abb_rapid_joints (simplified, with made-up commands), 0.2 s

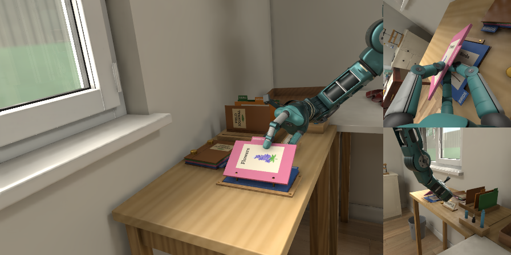R joints -16 11 38 116 -79 33, 405 304 74, 28 84 -46, 6 -50 -87, 1, tips 0 -12 152, 6 3 152, -6 3 151. Torso joints 811. Base. Camera 104 997 374, 60 -75 -28, -80 -59 -12
MoveAbsJ [-15.8,11.1,38.1,116.4,-78.8,32.9], v10, fine, tool0;
g_MoveTo 0.9;
Set_thumb [0.0,-12.4,152.3];
Set_index [6.0,3.5,151.6];
Set_middle [-5.9,3.4,150.8];
Set_torso [811.3];
Set_base [0.0,0.0,0.0];

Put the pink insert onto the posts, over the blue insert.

MoveAbsJ [-16.0,11.8,36.3,116.6,-79.2,31.8], v40, fine, tool0;
g_MoveTo 0.0;
Set_thumb [0.0,-9.4,150.8];
Set_index [4.1,1.0,150.1];
Set_middle [-3.9,0.9,149.3];
